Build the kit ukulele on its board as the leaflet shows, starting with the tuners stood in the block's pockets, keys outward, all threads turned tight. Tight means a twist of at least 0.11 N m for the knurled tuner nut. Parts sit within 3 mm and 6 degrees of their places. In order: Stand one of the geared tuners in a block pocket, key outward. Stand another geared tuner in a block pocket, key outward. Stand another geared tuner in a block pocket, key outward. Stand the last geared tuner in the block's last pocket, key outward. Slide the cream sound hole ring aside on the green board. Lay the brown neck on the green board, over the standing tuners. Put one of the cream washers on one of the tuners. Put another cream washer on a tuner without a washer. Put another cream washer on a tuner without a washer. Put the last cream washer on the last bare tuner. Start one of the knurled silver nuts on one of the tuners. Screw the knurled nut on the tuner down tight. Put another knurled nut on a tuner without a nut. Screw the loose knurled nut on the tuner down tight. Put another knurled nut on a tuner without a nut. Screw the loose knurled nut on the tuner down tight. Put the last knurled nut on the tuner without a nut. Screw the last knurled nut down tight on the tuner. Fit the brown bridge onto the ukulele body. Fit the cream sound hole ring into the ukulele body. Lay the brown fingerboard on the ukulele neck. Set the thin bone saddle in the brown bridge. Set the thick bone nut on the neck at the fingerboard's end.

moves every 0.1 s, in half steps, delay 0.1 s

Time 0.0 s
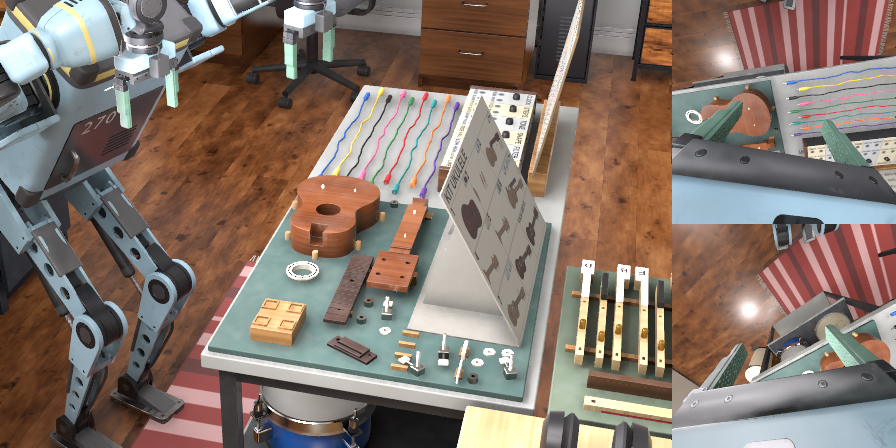C530 R416704712499600500560501580110e355670670 L490701765500600500559500581110e489668839

hold
R500496500e508508495 L500496500e504506498
R499484502e521520490 L500484500e511512490
R500470500e528518490 L500470500e513510487
R500460500e529508492 L498458499498500499500e510500485
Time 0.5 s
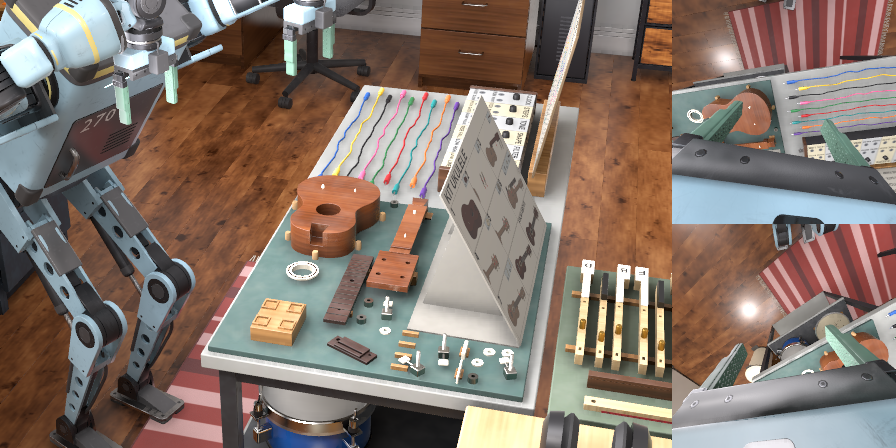C530 R416702712499600500560501580110e358672669 L490698765500600500559500581110e490670838

R499450502498500499500e528498497 L497448501e505490484
R499442502e525486502 L499442502e502482482
R500450500e512472503 L500450500e499474487
R500454500e500462504 L500454500e496464495
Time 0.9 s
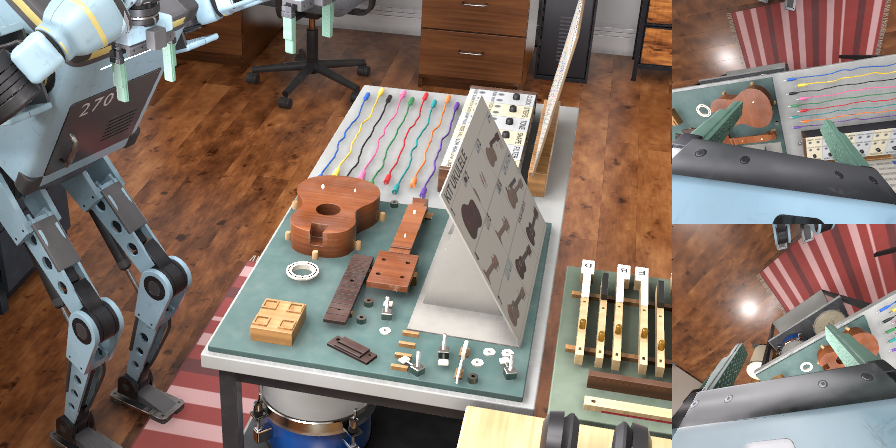C530 R416690712500600499560501580110e363672668 L490686765501600499559500581110e492668834

R500458500e495458504 L500456500e494458498
R500456500e494456506 L500456500e493456500
R500456500e494456506 L500458500e493458500
R500458500e494458506 L500458500e493458500
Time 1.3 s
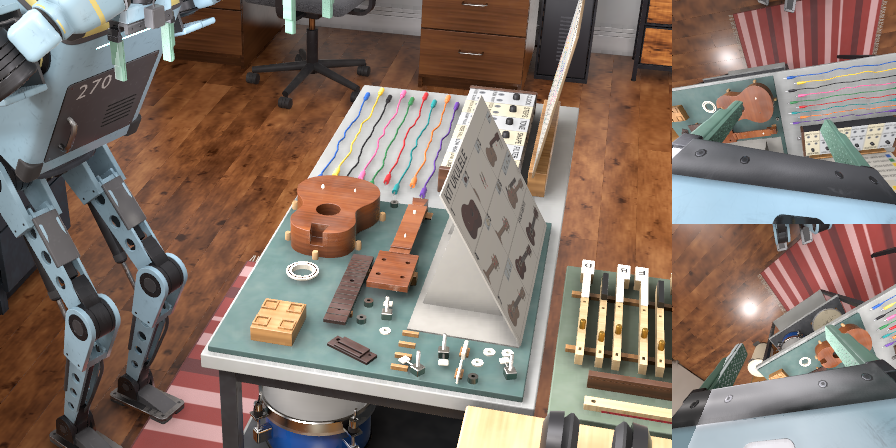C530 R415680712500600499560501580110e363663670 L490676765501600499559500581110e490659834

R500460500e494460506 L500458500e492458502
R500464500e494464506 L500466500e493462500
R501472498e494468506 L501474498e494468501
R503486499502500501500e493476503 Le496476502
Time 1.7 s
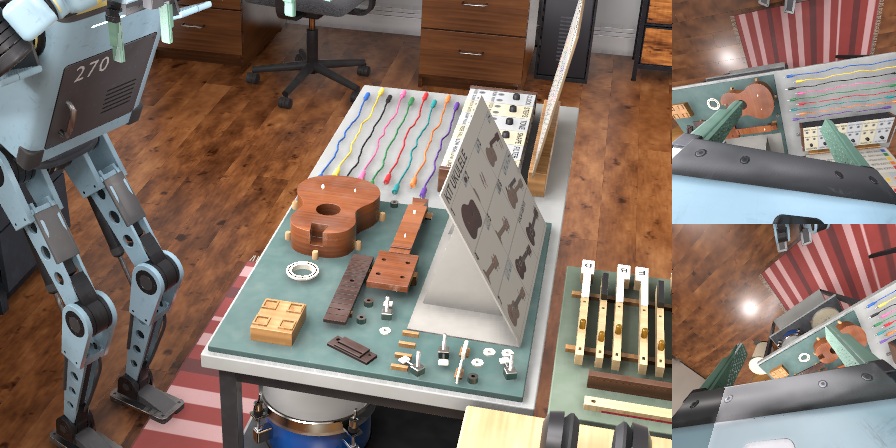C530 R415672712500600499560501580110e362654671 L490668765501600499559500581110e489650834

R503500499 L504502498502500501500
R501504498
L500500500
hold
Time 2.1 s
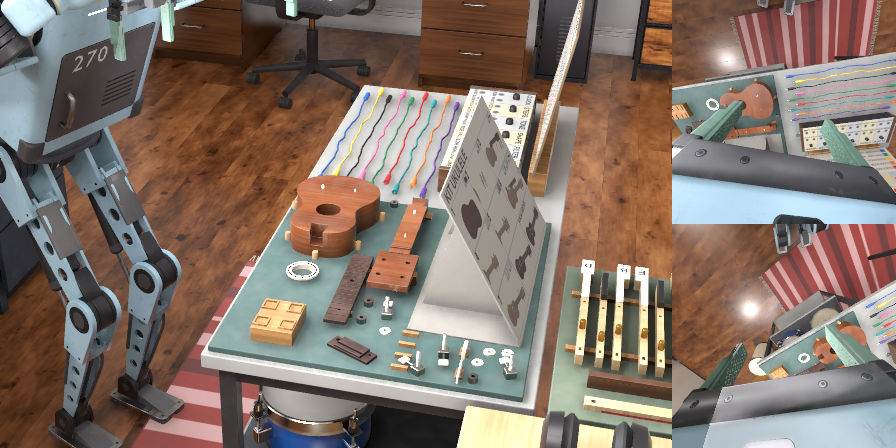C530 R416672712499600500560501580110e361651671 L490668765500600500559500581110e488648834

hold
hold
B502497502
B505494506
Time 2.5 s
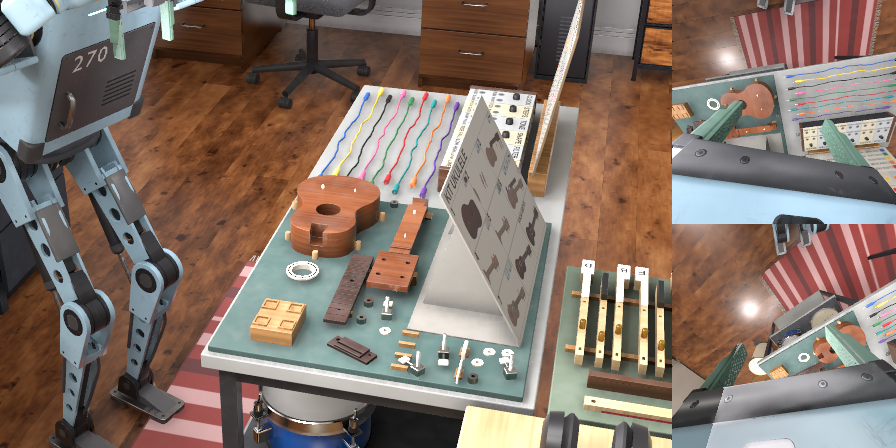C530 R416671712499600500560501580110e361651671 L490668765500600500559500581110e488647834

B507490510
B510487513
B513483516
B515480519
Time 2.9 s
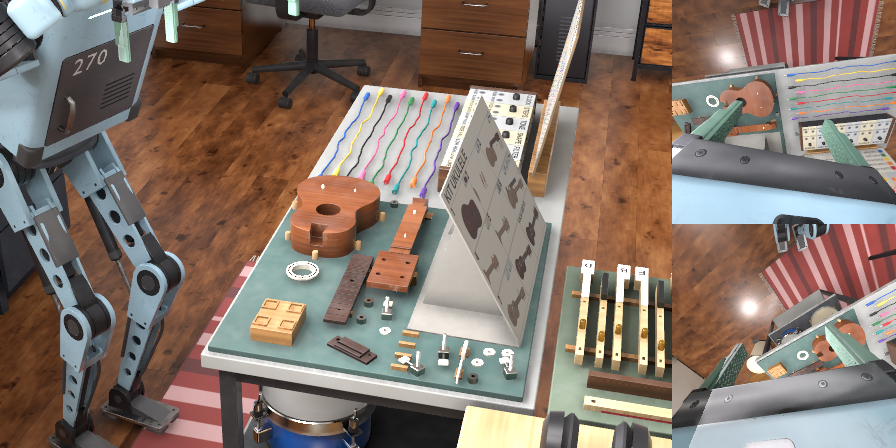C530 R419671708499600500557501582110e365651666 L491668764500600500556500583110e487647832

B517477522
B519474524
B521472526
B523470529
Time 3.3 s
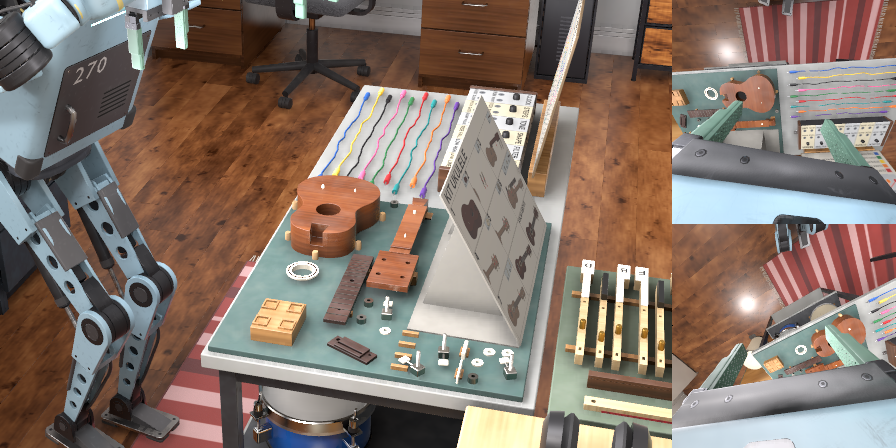C530 R426671699499600500551501586110e374651654 L494668759500600500551500586110e486647828

B525468531
B526466533
B528465535
B529464535
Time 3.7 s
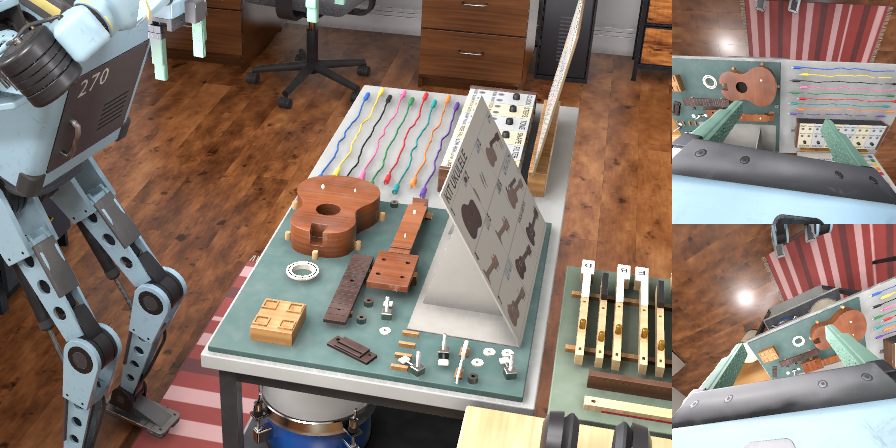C530 R436671688499600499543501590110e389651639 L499668754500600500542500591110e484647822

B529463536
B529462537
B529462536
B529462536
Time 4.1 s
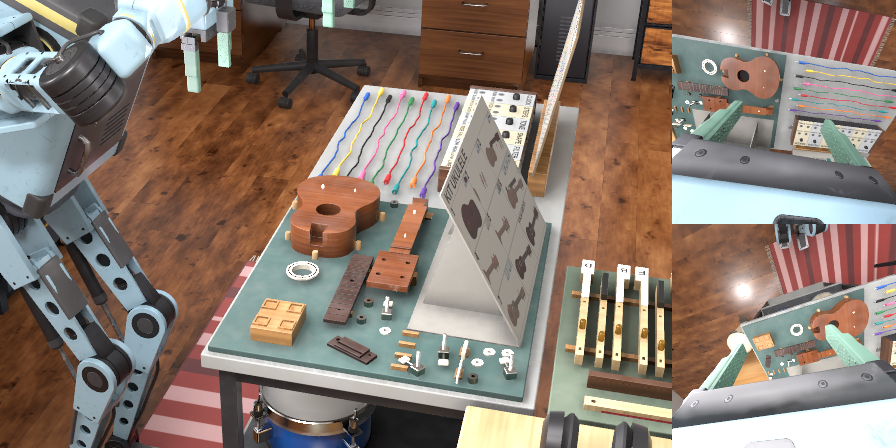C530 R450671676499600499532501595110e408651622 L505668749500600500532500595110e482647815

B529463536
B528464536
B527465534
B526466532
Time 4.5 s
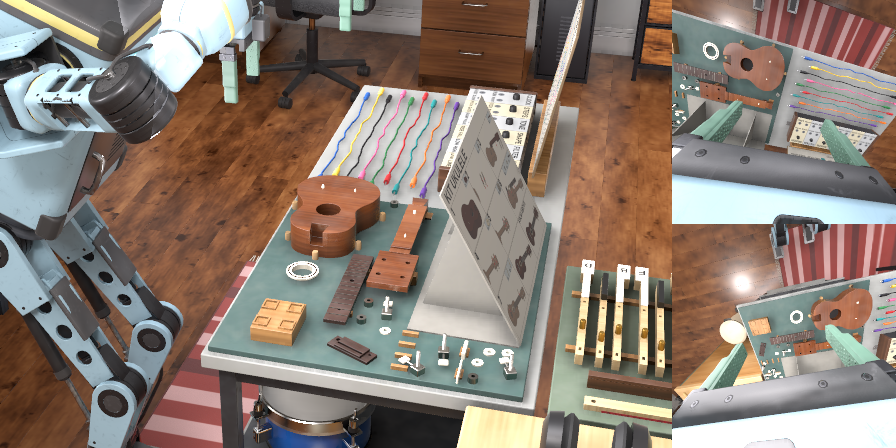C530 R465671666499600499522501598110e429651608 L511668744500600500521500598110e481647807

B524469530
B523471528
B521473527
B519475524
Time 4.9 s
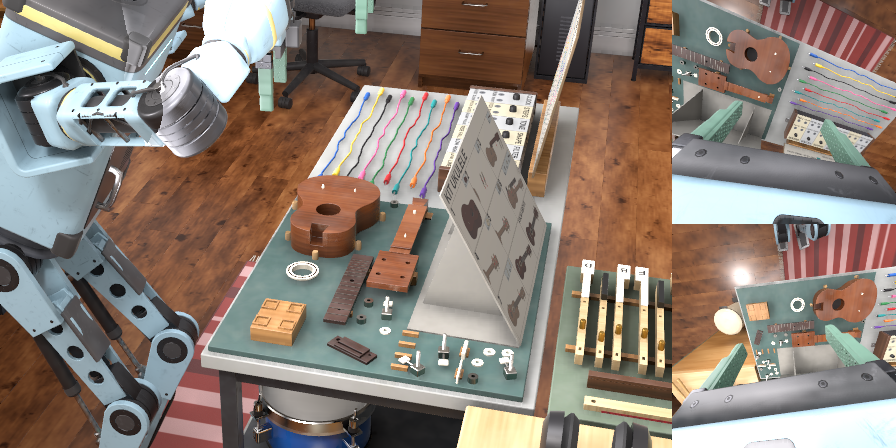C530 R477671658499600499513501599110e447651597 L517668741500600500512500599110e482647801

B516478521
B514481518
B512484515
B509488511
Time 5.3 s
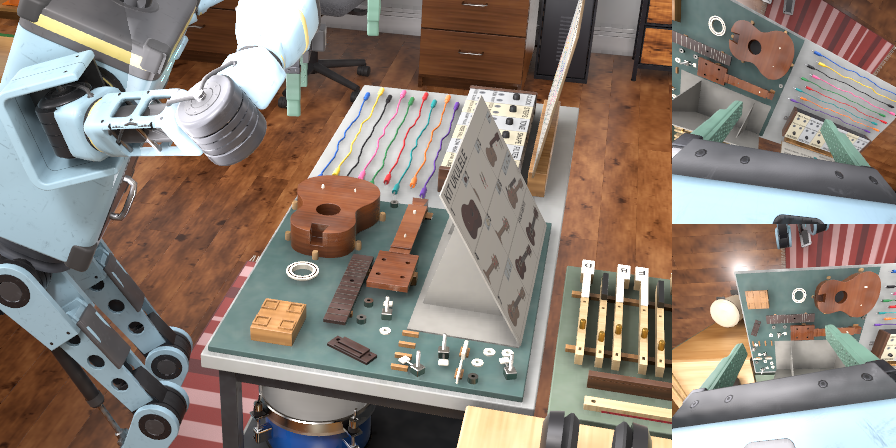C530 R486671654499600499507501600110e461651591 L520668739500600500507500600110e482647796

B506492508
B504495505
hold
hold
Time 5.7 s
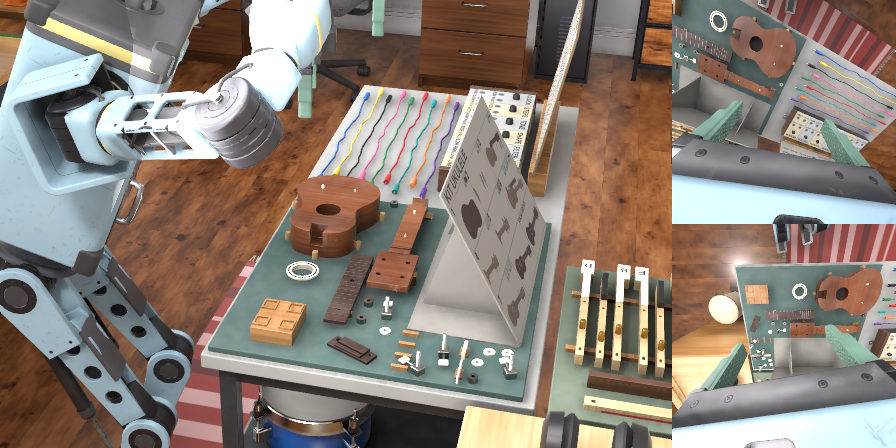C530 R490671653499600499505501600110e467651589 L522668738500600500504500600110e482647795

hold
R521536475506520502460e471500467 L467500529500488500500e473486545
R541574448511538502460e445500438 L436500559500476500500e444466583
R546588437513546501460e443516437 L421498570500470500500e427460594
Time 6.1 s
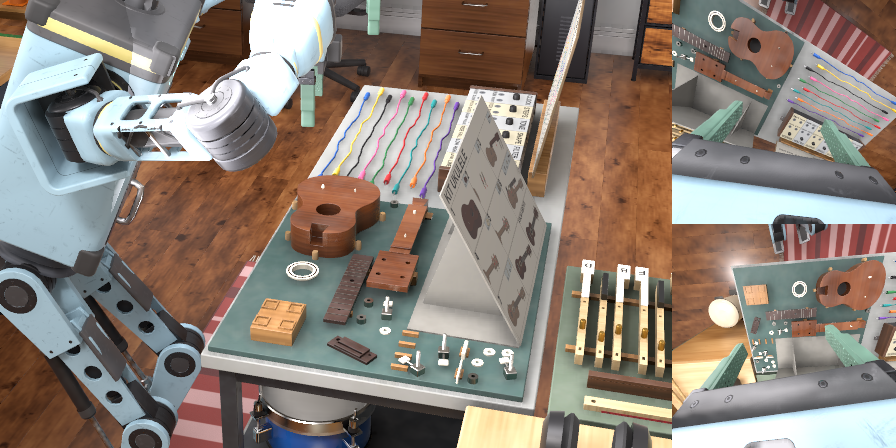C530 R493677650498600502515498599102e465651586 L518668743500600500498500600110e480646798

R547586438515546503460e457536448 L419498569500470500500e422462583
R550590437516546505460 L421500570499470502500e426482578
R549588439513544506460 L424500570499472502500
R549588439512546508468 L423500571501472503500
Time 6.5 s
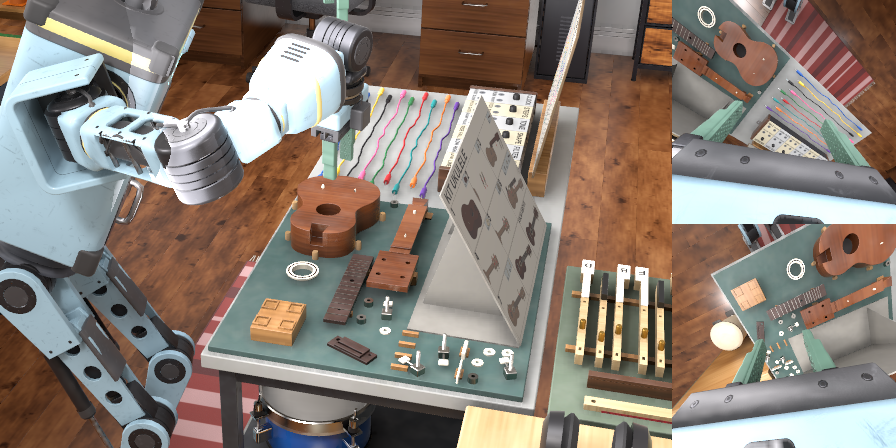C530 R503696636498599513547489587044e455658574 L500668757501600500476500597110e464639816

R546588439513546509500 L427500565502472501500
R546586439513544509500 L453498539500482500500
R547586438512544510500
R550588437511544512500 L500500500
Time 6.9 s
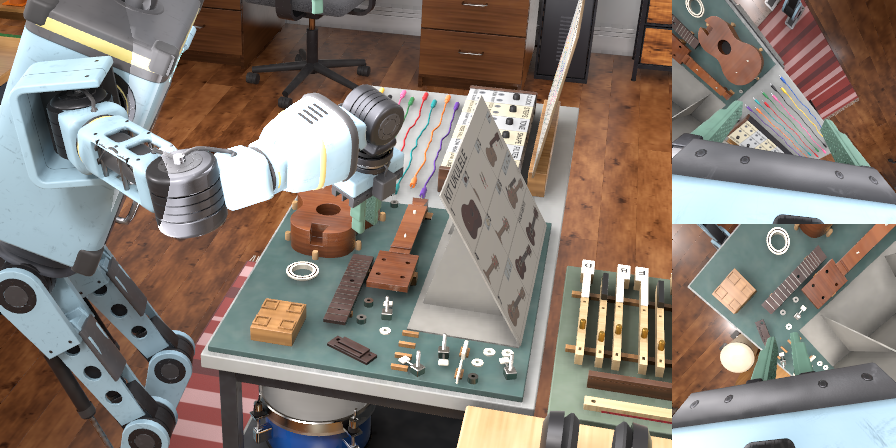C530 R514715623497597524574486565020e451668569 L487668768501600500461501592110e452643828

R550590437513544513500
R548588441513544513500
R545584441512542515500
R545582441511540517500
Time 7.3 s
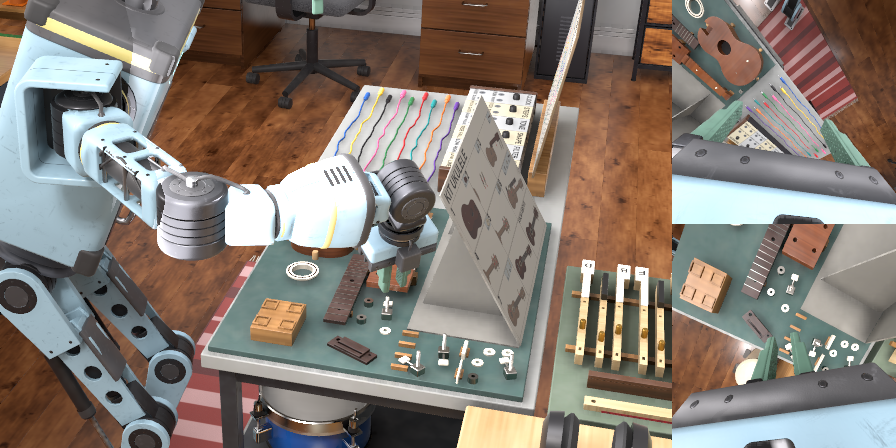C530 R524734610496594534593491536020e452677570 L488668768500600500461500592110e452643828

R545578446510538514500
R532558461508528510500
R520534477505518508500
R511514490
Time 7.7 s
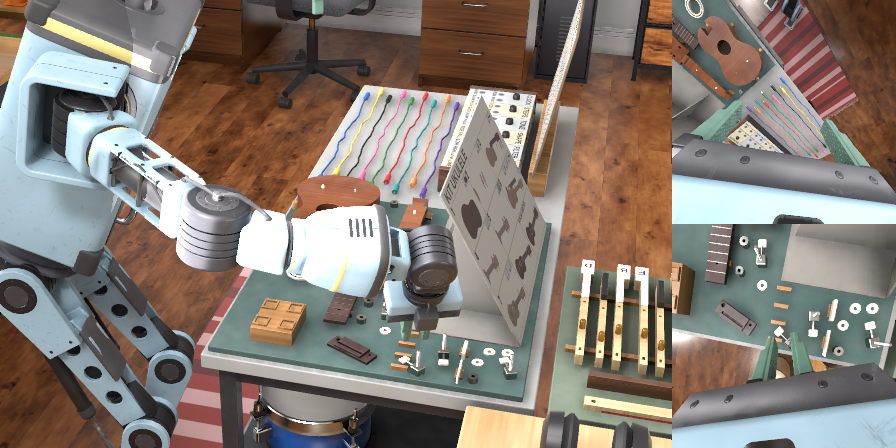C530 R532749600495591541599500512020e458685575 L488668767500600500461500592110e452643828

R504504498500502500500
hold
hold
R501514498
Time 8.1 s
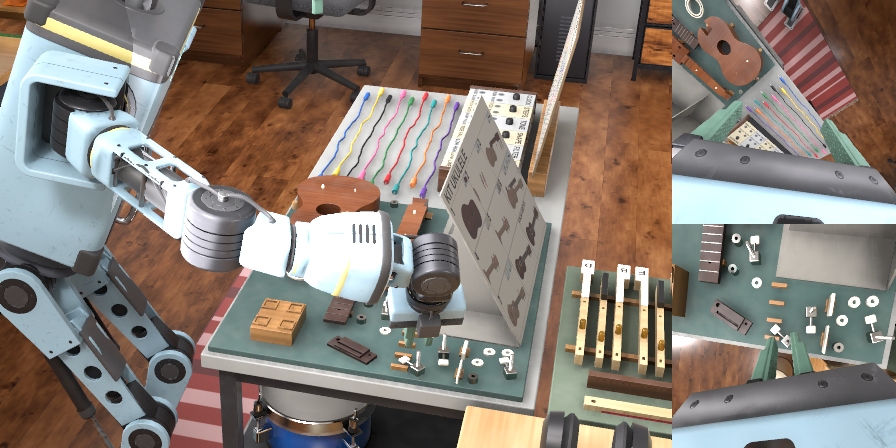C530 R533750599496591542600500510020e460686577 L488668768500600500461500592110e452643828

R501528498
R500534500
R503530499
R501524498
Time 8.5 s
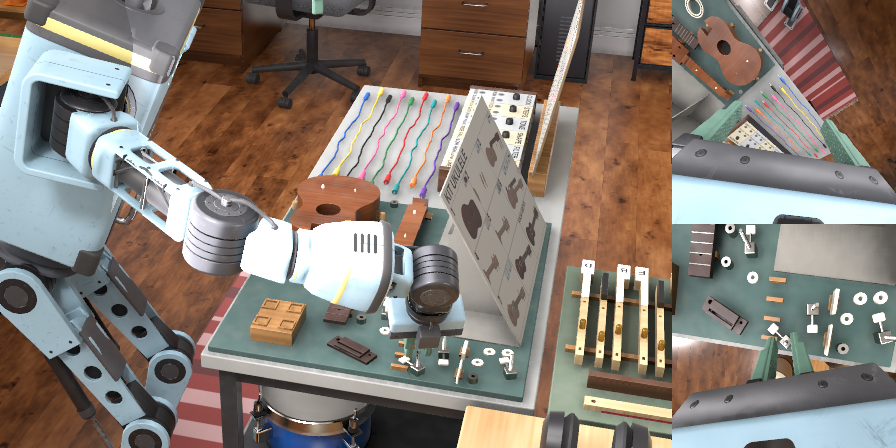C530 R533756599496591542600500510020e461688578 L488668768500600500461500592110e452643828

R500518500
R500510500
hold
hold
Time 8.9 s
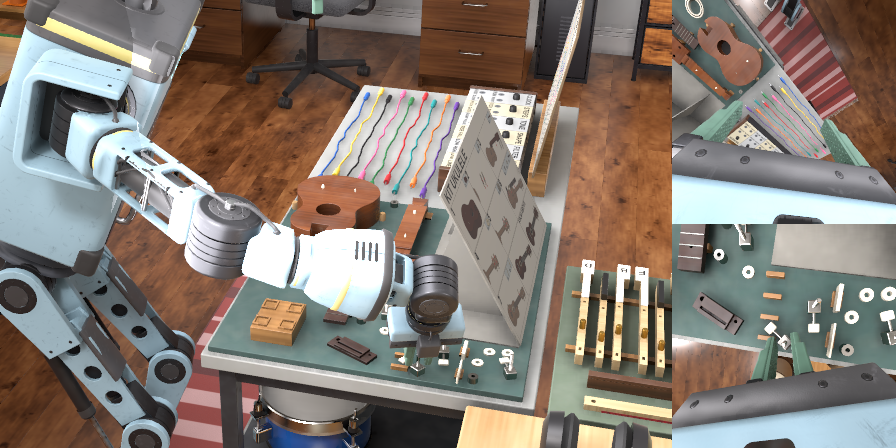C530 R533759599496591542600500510020e461690579 L488668768500600500461500592110e452643828

R500500500500500500480
hold
hold
hold
hold
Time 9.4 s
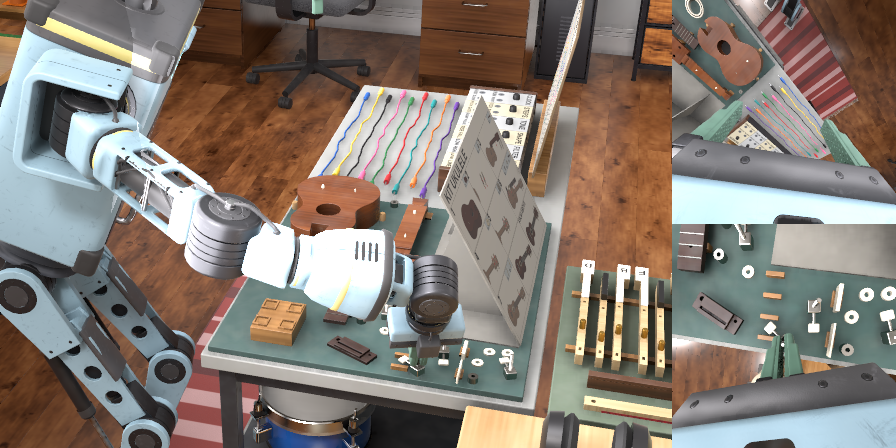C530 R533759599496591542600500510004e461690579 L488668768500600500461500592110e452643828

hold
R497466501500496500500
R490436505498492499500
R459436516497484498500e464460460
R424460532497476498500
